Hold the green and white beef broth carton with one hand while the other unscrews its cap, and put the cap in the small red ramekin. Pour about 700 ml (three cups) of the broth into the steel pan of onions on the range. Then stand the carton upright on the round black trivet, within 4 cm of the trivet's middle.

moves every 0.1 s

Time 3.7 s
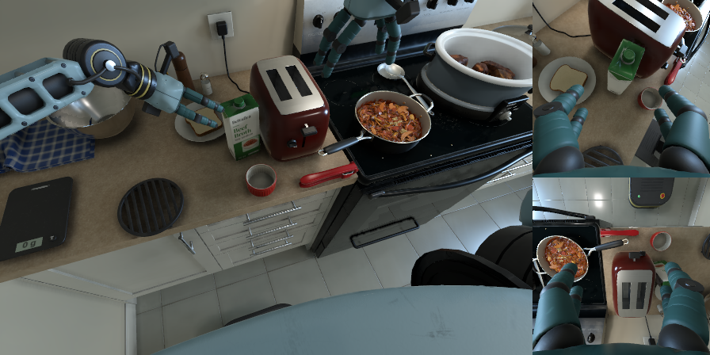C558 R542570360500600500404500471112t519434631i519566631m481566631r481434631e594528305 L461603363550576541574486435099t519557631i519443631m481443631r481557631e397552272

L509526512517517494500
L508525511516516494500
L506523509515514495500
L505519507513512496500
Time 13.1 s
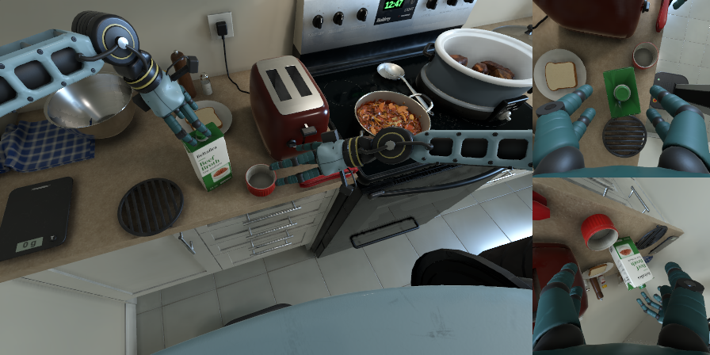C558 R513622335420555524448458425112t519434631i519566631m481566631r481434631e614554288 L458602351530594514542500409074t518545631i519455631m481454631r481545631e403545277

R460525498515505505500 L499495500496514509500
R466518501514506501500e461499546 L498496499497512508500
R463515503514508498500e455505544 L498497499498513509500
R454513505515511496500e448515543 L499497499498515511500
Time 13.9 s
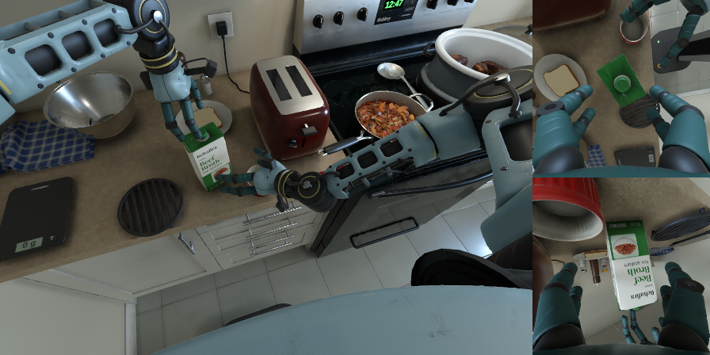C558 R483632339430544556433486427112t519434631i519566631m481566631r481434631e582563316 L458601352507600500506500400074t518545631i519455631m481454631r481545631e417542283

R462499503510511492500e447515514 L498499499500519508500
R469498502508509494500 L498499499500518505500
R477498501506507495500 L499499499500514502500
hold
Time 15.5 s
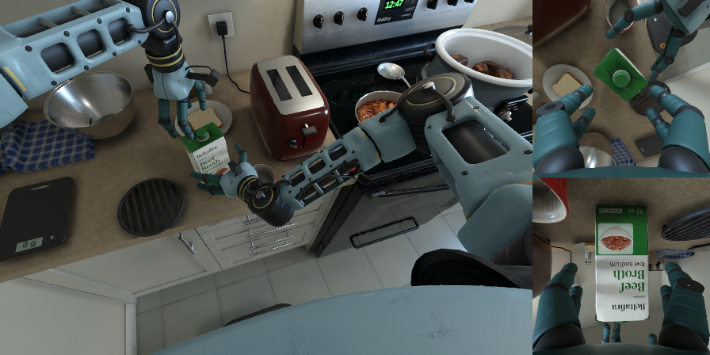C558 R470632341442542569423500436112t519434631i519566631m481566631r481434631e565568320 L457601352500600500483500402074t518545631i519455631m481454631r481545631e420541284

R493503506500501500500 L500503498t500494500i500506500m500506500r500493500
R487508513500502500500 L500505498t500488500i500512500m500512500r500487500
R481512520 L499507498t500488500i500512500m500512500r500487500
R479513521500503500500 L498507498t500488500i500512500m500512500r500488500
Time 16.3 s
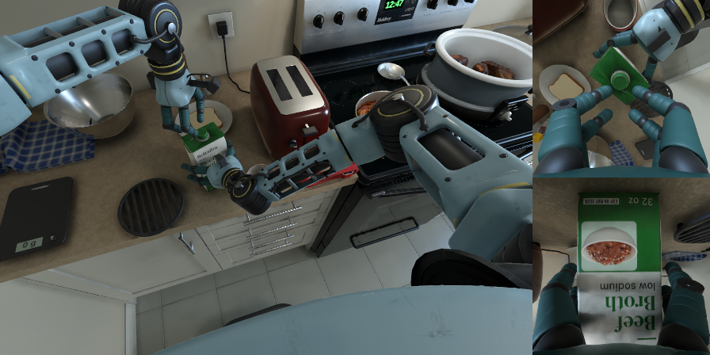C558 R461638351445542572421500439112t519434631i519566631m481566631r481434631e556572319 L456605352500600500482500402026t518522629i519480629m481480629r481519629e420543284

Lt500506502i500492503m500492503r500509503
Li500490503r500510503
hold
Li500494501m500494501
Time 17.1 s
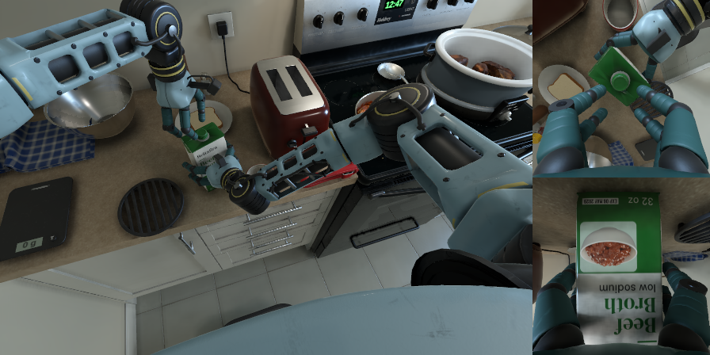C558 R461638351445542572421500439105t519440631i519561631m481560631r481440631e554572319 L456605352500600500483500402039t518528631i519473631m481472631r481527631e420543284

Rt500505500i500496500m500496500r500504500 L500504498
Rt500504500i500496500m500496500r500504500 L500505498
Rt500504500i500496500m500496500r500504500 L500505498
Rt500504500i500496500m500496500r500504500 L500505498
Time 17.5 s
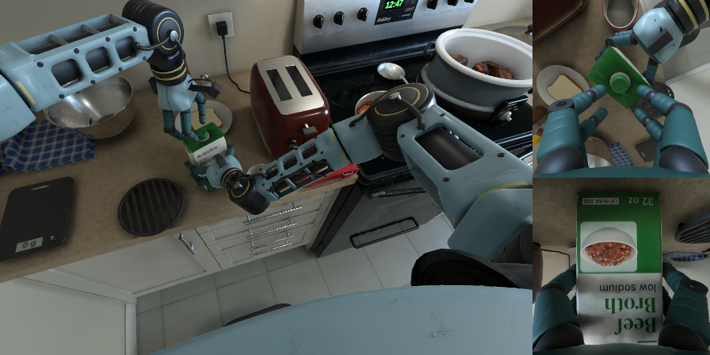C558 R461638351445542572421500439094t519445631i519555631m481555631r481445631e554572319 L456607352500600500482500402039t518528631i519473631m481472631r481527631e420544284

R500499499t500499500i500496500m500496500r500504500 L500504499
Ri500496500m500496500r500504500 L500504498
Ri500496500m500496500r500499500 L500504498
Ri500496500m500496500 L500504498
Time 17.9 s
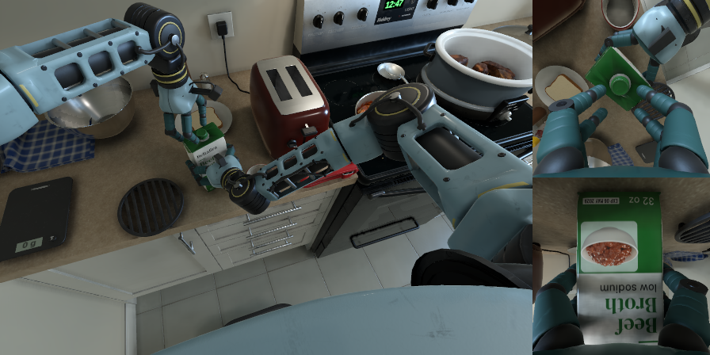C558 R461638351445542572421500439091t519444631i519551631m481551631r481446631e554572319 L456609352500600500483500402039t518528631i519473631m481472631r481527631e420545284

Ri500496500m500496500 L500503498
Ri500496500m500496500 L500503498
Ri500501500m500501500
Rt500515502i500479500m500479500r500522502 L500501499
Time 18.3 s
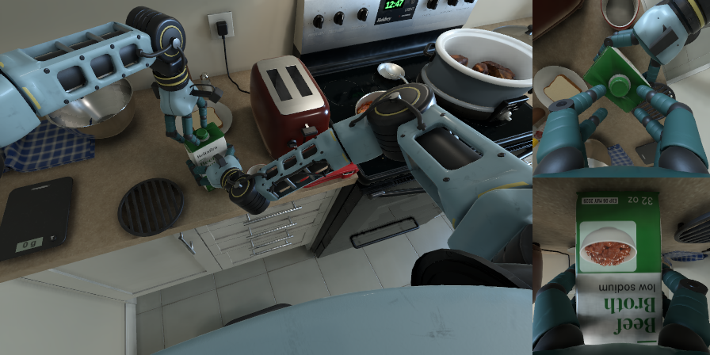C558 R461638351445542572421500439090t519444631i519550631m481549631r481445631e554572319 L456610352500600500483500402039t518528631i519473631m481472631r481527631e420546284

Rt500531500i500456493m500456493r500546496
Rt500541495i500441481m500441481r500561485
Rr500559485
Rt500537496i500441480m500442480
Rt500536496
Rm500442480
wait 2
R499499498
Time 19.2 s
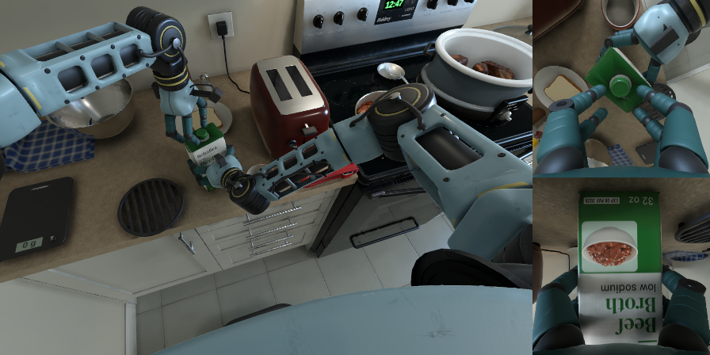C558 R461638351445542572421500439081t519450632i519547632m481547632r481450632e554572319 L456610352500600500483500402039t518528631i519473631m481472631r481527631e420546284

hold
hold
L500500498
L500501498
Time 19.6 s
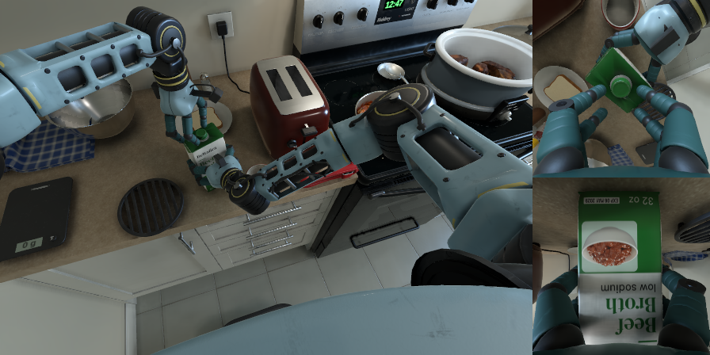C558 R461638351445542572421500439081t519450632i519547632m481547632r481450632e554572319 L456610352500600500483500402039t518528631i519473631m481472631r481527631e420546284

L500503499
L500505499
L500506499
L500506498
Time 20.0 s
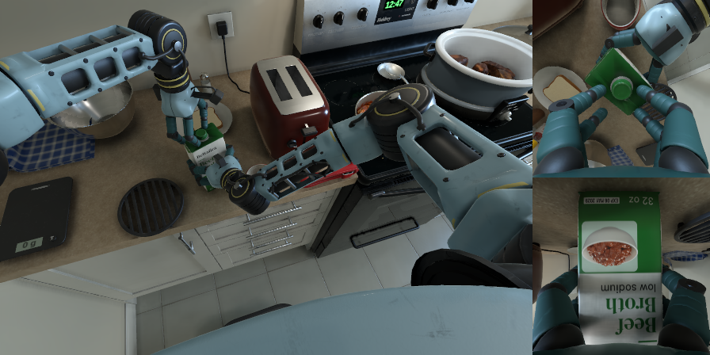C558 R461638351445542572421500439081t519450632i519547632m481547632r481450632e554572319 L456612352500600500483500402039t518528631i519473631m481472631r481527631e420546285

L500506498
L500499498
hold
hold
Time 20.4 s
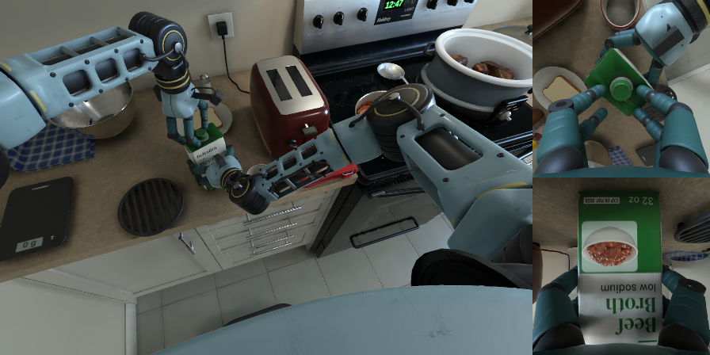C558 R461638351445542572421500439081t519450632i519547632m481547632r481450632e554572319 L456612352501600500483500402039t518528631i519472631m481472631r481527631e420547285

hold
hold
hold
R500501499 L499498498t500495500i500505500m500505500r500495500
R500502499 L500498498
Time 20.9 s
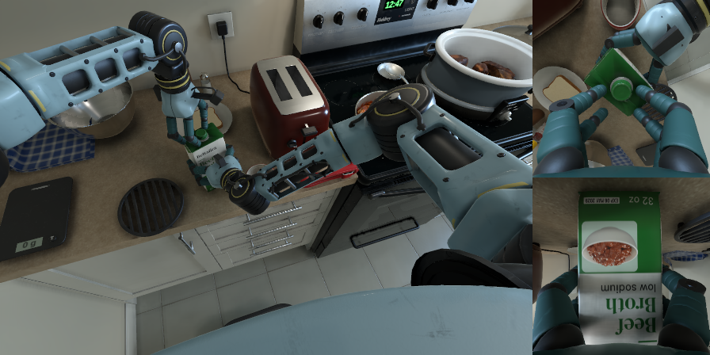C558 R461638351445542572421500439081t519450632i519547632m481547632r481450632e554572319 L456612352500600500483500402035t518525631i519474631m481474631r481525631e420547285

R500503499 L500498498t500495500i500505500m500505500r500495500
Lt500495500i500505500m500505500r500495500
Lt500495500i500505500m500505500r500495500
Lt500495500i500505500m500505500r500495500
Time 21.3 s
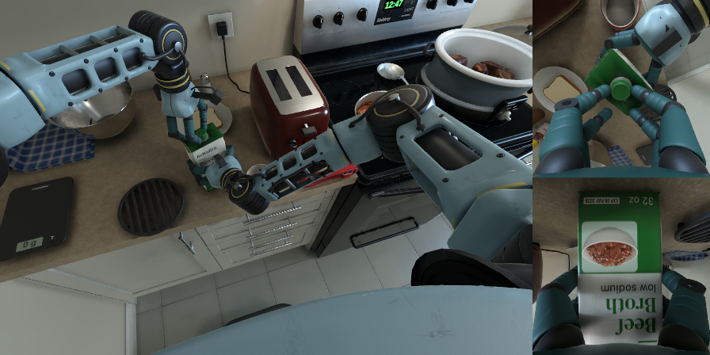C558 R461638352445542572421500439081t519450632i519547632m481547632r481450632e554572319 L456611352500600500483500402024t518520631i519479631m481480631r481519631e420546285

Lt501500500i500501500m500505500r500495500
Lm500505500r500495500
Lm500505500r500495500
Lm500505500r500495500
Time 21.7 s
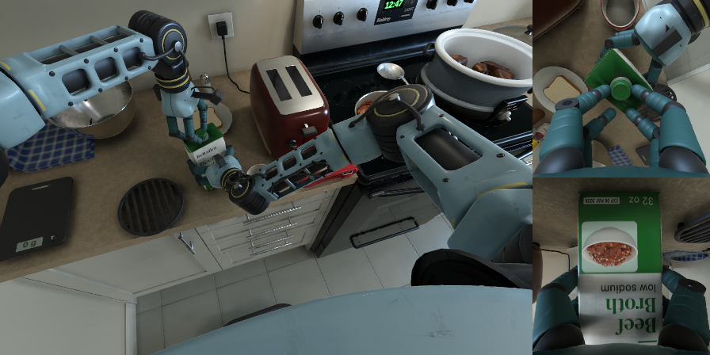C558 R461638352445542572421500439081t519450632i519547632m481547632r481450632e554572319 L456611352500600500483500402025t519520631i519479632m481486631r481514631e420547285

Lt499500500m500505500r500495500
Lm500505500r500495500
Lm500505500r500495500
Lm500505500r500495500
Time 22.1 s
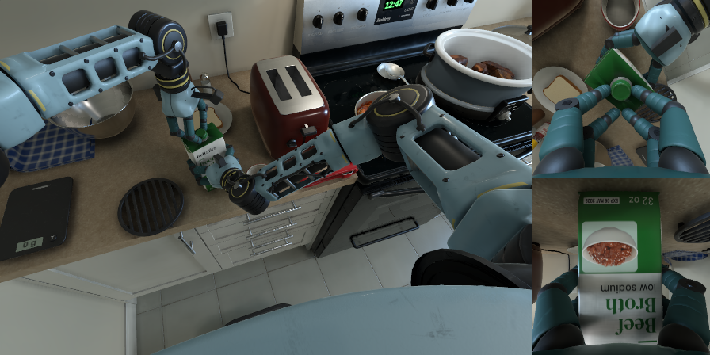C558 R461638352445542572421500439081t519450632i519547632m481547632r481450632e554572319 L456611352500600500483500402025t518520631i519479632m481492631r481508631e420546285

Lm500505500r500496500
Lt500487495i500521492m500517490r500483490
Lt500474488i500538479m500533475r500467475
Lt500467481i500547465m500541461r500459461
hold
Li500546465
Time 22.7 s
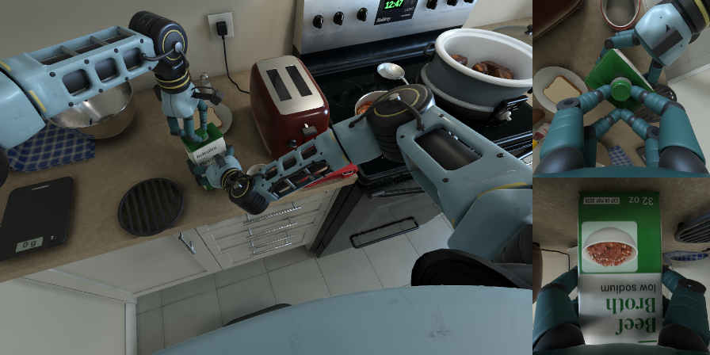C558 R461638351445542572421500439081t519450632i519547632m481547632r481450632e554572319 L457612352500600500482500402019t518517630i519482631m481495630r481504630e420547285

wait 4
L499498499
hold
hold
L499498498499493500500
L499498496500486500500
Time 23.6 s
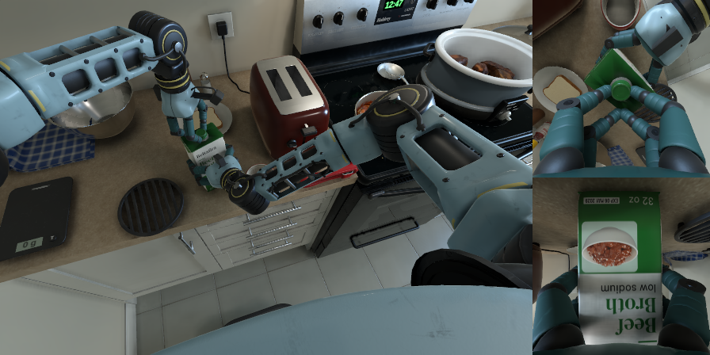C558 R461638351445542572421500439081t519450632i519547632m481547632r481450632e554572319 L456612352500600500484500401019t518517630i519482631m481495630r481504630e420546285

L499498495500478500500
L499498494500473500500
L500498494500468500500
L501498493500463500500
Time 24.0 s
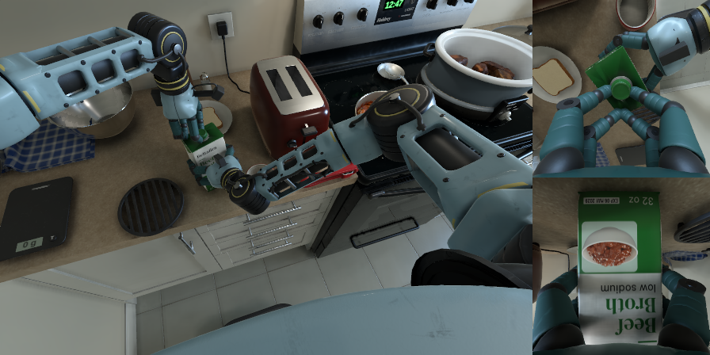C558 R461638351444542572421500439081t519450632i519547632m481547632r481450632e554572319 L456611351500600501512501401019t517517630i519482631m481495630r481504630e419546284

L503498493500458500500
L503497492500454500500
L504497492500449499500
L505498492500446499500
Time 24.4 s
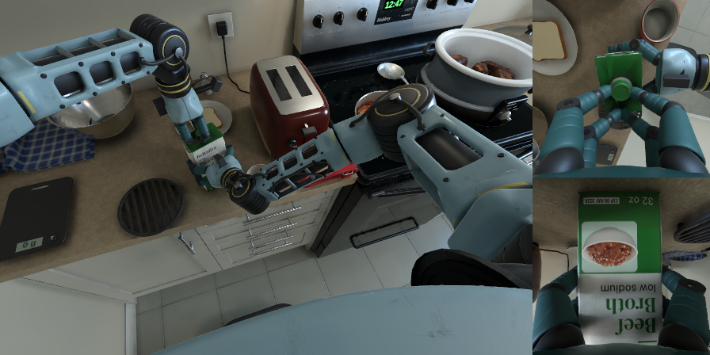C558 R461638351444542572421500439081t518450632i519547632m481547632r481450632e554572319 L457611349499600501558501419019t517517630i519482631m481495630r481504630e418545284

L506498493500443499500
L508498495500443500500
L509498497500442500500e507492501
L509498498501443500500e507494502
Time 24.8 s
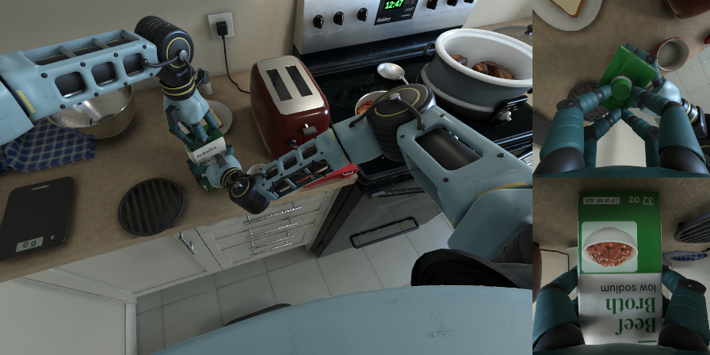C558 R461638352444542572421499439081t519450632i519547632m481547632r481450632e554572319 L460611347499600500596501471019t518517630i519482631m481495630r481504630e418543284

L509498499501443500500e509495503
L509498501501443500500e510497503
L508498502501442500500
L507498503501442500500i499546464
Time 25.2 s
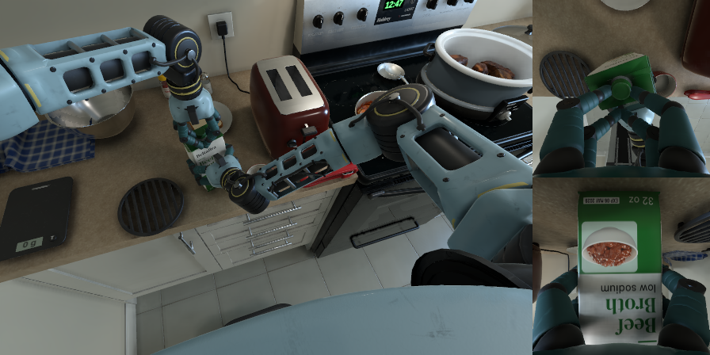C558 R461638352444542572421500439081t518450632i519547632m481547632r481450632e554572319 L463611347499600500593501536019t518517630i519482631m481495630r481504630e421542285

L506498505501443500500
L505498506500443500500i499546464
L504498506500443500500i499546464
L503498507501443500500i499546464
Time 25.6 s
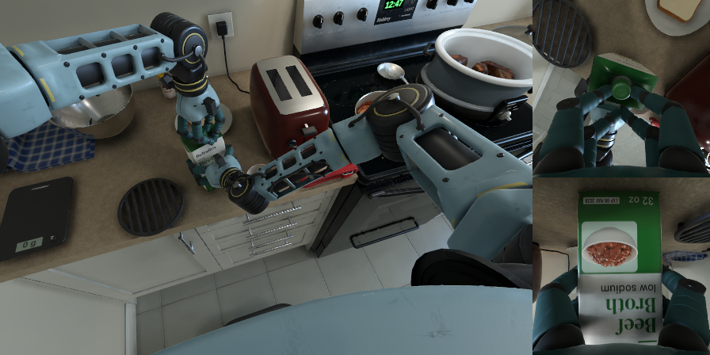C558 R461638351445542572421500439081t518450632i519547632m481547632r481450632e554572319 L465611349499600499551501586019t518517630i519482631m481495630r481504630e425542286

L501498507501443501500i499546464
L500498508501443501500i499546464
L498498508500443501500i499546464
L497498507501443501500i499546464
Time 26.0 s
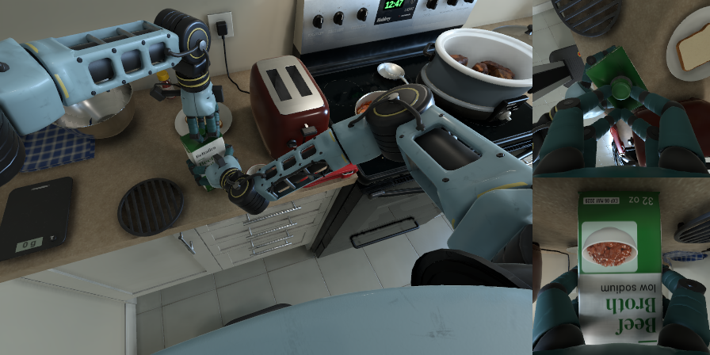C558 R460638351445542572421500439081t518450632i519547632m481547632r481450632e554572319 L466611352499600499488501599019t518517630i519482631m481495630r481504630e429542287

L495498506501442501500i498546464
L493498506501442501500i498546464
L492498505500443500500i498546464
L491498504500443500500i498546464
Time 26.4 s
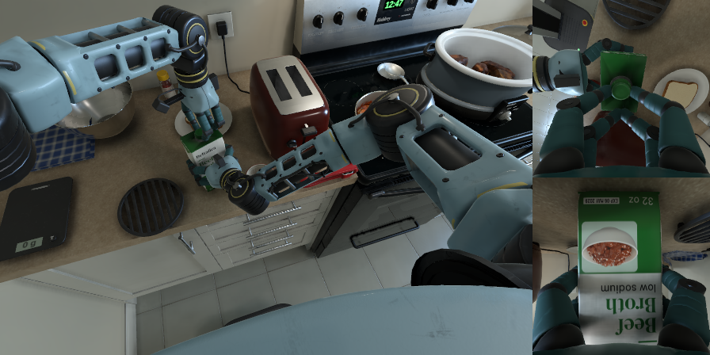C558 R461638351445542572421500439081t518450632i519547632m481547631r481450632e554572319 L464611355500600499429500570019t518517630i519482631m481495630r481504630e431542287

L491498502500443500500i498546464
L491498501500443501500t501469483i498546464e503495499
L490498499500443501500i498546464e500494498
L490498498500443501500i498546464
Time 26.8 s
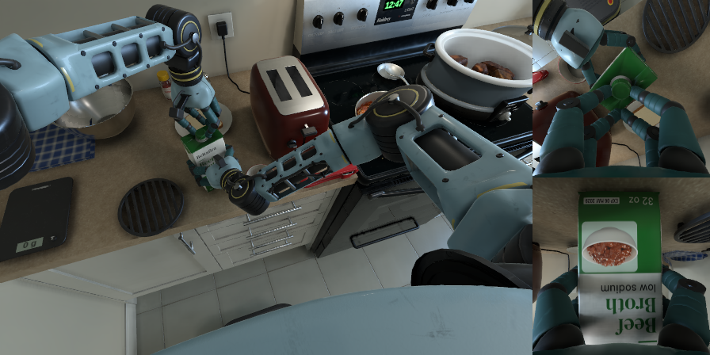C558 R461639351445542572421500439081t518450632i519547632m481547631r481450632e554573319 L462611356500600499401500512019t518517630i519482631m481495630r481504630e432542287

L491498496500446501500i498546464
L492498495500451500500i498546464
L494500495500464500500i498546464
L496499496500477500500i498546464
